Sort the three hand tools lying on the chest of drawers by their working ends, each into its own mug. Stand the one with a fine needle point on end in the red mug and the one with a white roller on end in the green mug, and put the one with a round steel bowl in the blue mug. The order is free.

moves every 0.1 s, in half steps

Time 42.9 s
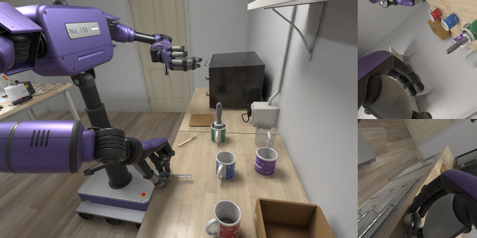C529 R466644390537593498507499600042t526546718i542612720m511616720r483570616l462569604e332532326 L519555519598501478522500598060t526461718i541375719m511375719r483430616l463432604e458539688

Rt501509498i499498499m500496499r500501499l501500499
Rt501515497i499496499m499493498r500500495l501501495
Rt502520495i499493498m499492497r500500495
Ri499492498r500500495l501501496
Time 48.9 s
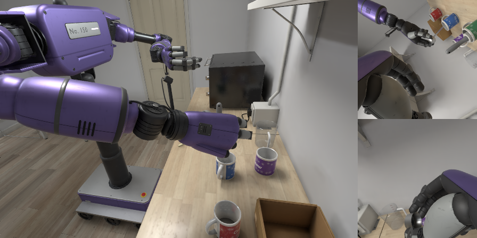C529 R536596397540557572588499452038t525548718i541611719m511614719r483576598l461573589e367506331 L519555519597501478522500598060t526461718i541375719m511375719r483430616l463432604e458539688

R489556492
R487566484t502515496i499493498m500493497
R487568482t502517496m500492497
R487564484t502518496i499492498
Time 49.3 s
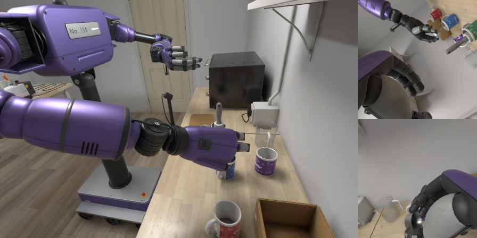C529 R535609394538558572589499454038t526549718i541611719m511614719r483576598l461573589e367517332 L519555519597501478522500597060t526461718i541375719m511375719r483430616l463432604e458539688

R488556486
R490542489
R493532491
R495518495
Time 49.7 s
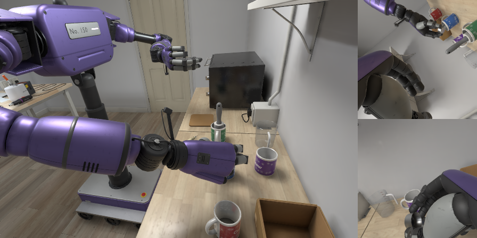C529 R533619392538557572589499454037t526549718i541611719m511614719r483576598l461573589e365526333 L519555519597501478522500597060t526461718i541375719m511375719r483430616l463432604e458539688

hold
R496500503
Rt501514497i499493498m500493498
Rt501512497i499494498m500494498
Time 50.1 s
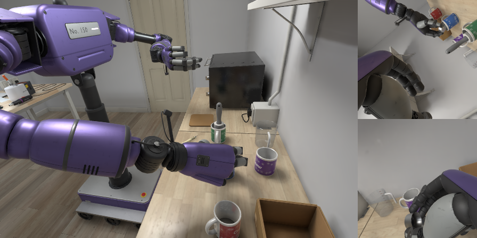C529 R533620392539557572588498453037t526549718i541611719m511614719r483576598l461573589e364528333 L519555519598501478522500598060t526461718i541375719m511375719r483430616l463432604e458539688

hold
Rt501509498i499496499m500496498
Rt500503500i500499500m500499500
Rt500499500i500501500m500501500l500500501
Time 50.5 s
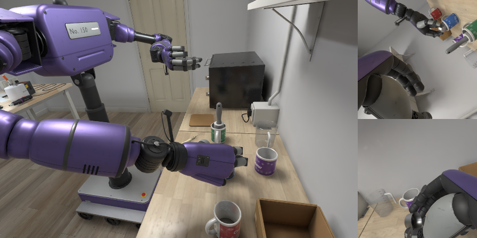C529 R533620392539557572588498453039t525548718i541612719m511615719r483576598l461573589e364528333 L519555519598501478522500598060t526461718i541375719m511375719r483430616l463432604e458539688

Rt500498500i500502500m500502500l500500501
Rt500497500i500503500m500503500l501500500
Rt500497500i500504500m500504500l501500500
Rt501491500i500512500m500510500r500496505l501497506
